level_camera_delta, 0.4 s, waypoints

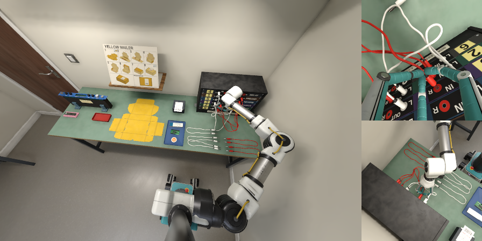R 357 865 626, 5 96 28, -35 -25 90, 0, tips 0 -2 199, 10 7 199, -4 3 202. Base. Camera 1860, 0 86 51, 100 0 0

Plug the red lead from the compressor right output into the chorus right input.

R502501510538498494543t500526487i470482484m536479478 B500500500
